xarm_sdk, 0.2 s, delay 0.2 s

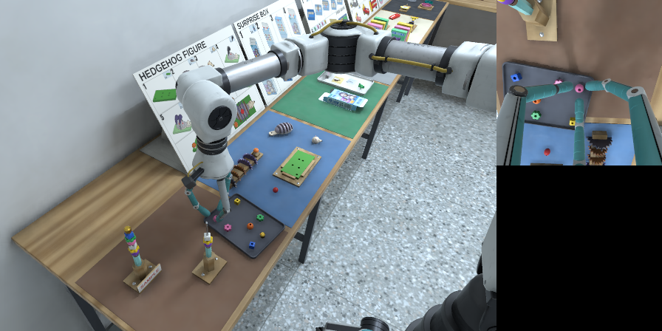R 573 -11 38, 0 0 -100, 82 -58 0, 23, tips 0 -18 199, 15 9 200, -16 10 200. Camera 301 448 671, 29 -68 -67, -91 -42 4
arm.set_servo_cartesian([573.2, -11.0, 38.5, 180.0, 0.0, 54.7])
arm.set_gripper_position(114)
arm.move_thumb(0.0, -17.8, 199.4)
arm.move_index(15.5, 9.2, 200.0)
arm.move_middle(-15.9, 9.6, 199.9)

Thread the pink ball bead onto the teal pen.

arm.set_servo_cartesian([572.6, -14.5, 21.9, 180.0, 0.0, 54.6])
arm.set_gripper_position(112)
arm.move_index(14.8, 8.9, 199.9)
arm.move_middle(-16.0, 9.5, 199.8)
